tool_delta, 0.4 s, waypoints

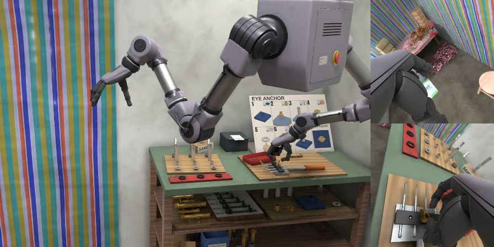R 433 646 1668, 0 100 0, -95 0 32, 9, tips 15 29 108, 22 63 110, 5 43 73, -11 40 65, -27 38 59. L -243 322 1350, -4 100 3, 100 4 7, 96, tips 15 12 123, 26 -105 124, 5 -106 125, -16 -106 122, -40 -102 103. Base. Camera 704, 1 28 96, 100 -3 0

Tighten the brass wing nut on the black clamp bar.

R502504500500501399499t500500500i500499500m500500500r500500501l500500501 L500500500500500500500 B500500500
